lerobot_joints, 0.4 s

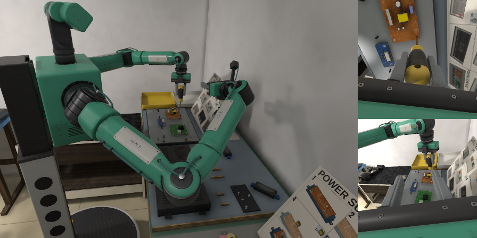R joints 50 61 -28 102 -38 67 -55, 563 -258 381, 8 99 -14, 100 -8 0, 49. L joints 90 29 -83 87 -91 96 108, 650 125 197, 1 -1 -100, 77 -64 1, 33. Torso joints 652. Base. Camera -14 -1014 684, 45 78 -45, 87 -49 3
{"right_j1.pos": 50.2, "right_j2.pos": 60.8, "right_j3.pos": -28.5, "right_j4.pos": 101.5, "right_j5.pos": -38.2, "right_j6.pos": 66.6, "right_j7.pos": -55.3, "right_grip.pos": 45, "left_j1.pos": 89.9, "left_j2.pos": 29.1, "left_j3.pos": -83.2, "left_j4.pos": 86.8, "left_j5.pos": -91.0, "left_j6.pos": 95.9, "left_j7.pos": 108.1, "left_grip.pos": 30, "t1.pos": 652.5, "forward.pos": 0.0, "left.pos": 0.0, "turn_left.pos": 0.0}

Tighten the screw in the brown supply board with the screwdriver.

{"right_j1.pos": 50.3, "right_j2.pos": 60.8, "right_j3.pos": -28.5, "right_j4.pos": 101.5, "right_j5.pos": -38.2, "right_j6.pos": 66.6, "right_j7.pos": -55.3, "right_grip.pos": 45, "left_j1.pos": 89.6, "left_j2.pos": 29.0, "left_j3.pos": -82.9, "left_j4.pos": 86.2, "left_j5.pos": -90.6, "left_j6.pos": 95.9, "left_j7.pos": 51.8, "left_grip.pos": 0, "t1.pos": 652.3, "forward.pos": 0.0, "left.pos": 0.0, "turn_left.pos": 0.0}
